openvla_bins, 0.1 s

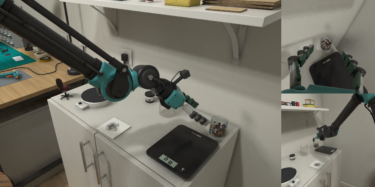R 212 69 763, 79 48 40, 13 50 -86, 96. Camera 540, -1 -88 -48

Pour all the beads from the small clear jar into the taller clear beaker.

133 131 132 127 128 125 211
